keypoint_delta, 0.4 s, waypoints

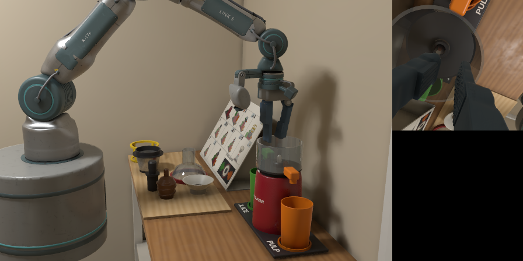R 195 340 1232, 0 100 -1, -94 0 -34, 22. Camera 610, 0 25 97, 100 0 0

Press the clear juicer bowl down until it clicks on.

R519558507501501501501501501
